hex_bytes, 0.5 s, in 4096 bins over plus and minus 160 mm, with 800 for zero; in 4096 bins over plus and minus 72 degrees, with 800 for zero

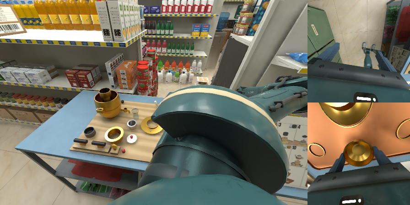R 463 536 495, 0 100 -1, 99 0 -16, 81. L -545 256 -223, 0 100 0, 45 0 89, 110. Base. Head -63 38. Camera 1389, 0 62 79, 100 0 0

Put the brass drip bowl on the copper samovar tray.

7FF7FD8828008008004CF800800800800800800000800800800800800
